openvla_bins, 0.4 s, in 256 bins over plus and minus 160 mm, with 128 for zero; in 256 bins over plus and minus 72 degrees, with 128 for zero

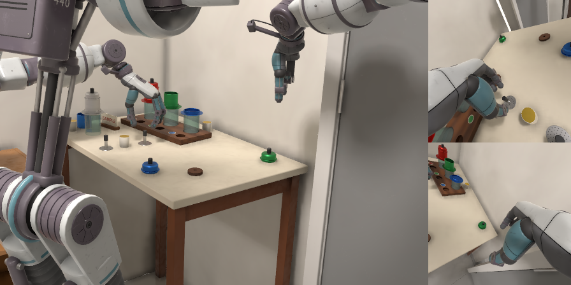R 188 -141 1527, -5 95 30, 25 -28 93, 50, tips 21 10 153, 21 106 155, 9 54 93. L -238 -71 1864, -4 96 29, -100 -5 0, 48, tips 22 -23 153, 33 -91 154, 9 -92 154. Base. Camera 581, 4 -95 -30

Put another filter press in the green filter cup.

128 128 128 128 128 128 108 128 128 128 128 128 128 128 128 128 128 145 133 128 128 128 76 128 124 128 128 133 128 128 134 128 128 128 128
